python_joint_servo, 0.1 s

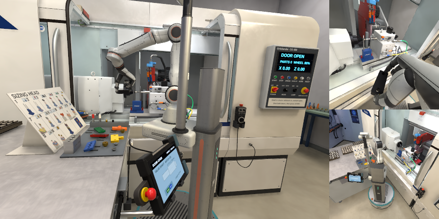R joints -23 -5 118 -69 95 117, 505 5 1162, 34 -6 -94, -24 -97 -2, 56, tips 22 14 177, 21 119 178, 9 64 89, -15 61 80, -32 60 72. Torso joints 582. Base. Camera -393 911 1273, 49 -85 -20, -86 -51 4
arm.servo_j([-0.395, -0.089, 2.065, -1.201, 1.656, 2.043])
arm.gripper.move(0.056)
arm.move_thumb(0.022, 0.014, 0.177)
arm.move_index(0.021, 0.119, 0.178)
arm.move_middle(0.009, 0.064, 0.089)
arm.move_ring(-0.015, 0.061, 0.080)
arm.move_little(-0.032, 0.060, 0.072)
torso.move(0.582)
base.move(0.000, 0.000, 0.000)

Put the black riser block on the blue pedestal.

arm.servo_j([-0.254, -0.015, 1.954, -1.247, 1.729, 2.013])
arm.gripper.move(0.041)
arm.move_thumb(0.024, 0.040, 0.175)
arm.move_index(0.023, 0.096, 0.176)
arm.move_middle(0.009, 0.063, 0.089)
arm.move_ring(-0.015, 0.061, 0.079)
arm.move_little(-0.031, 0.060, 0.072)
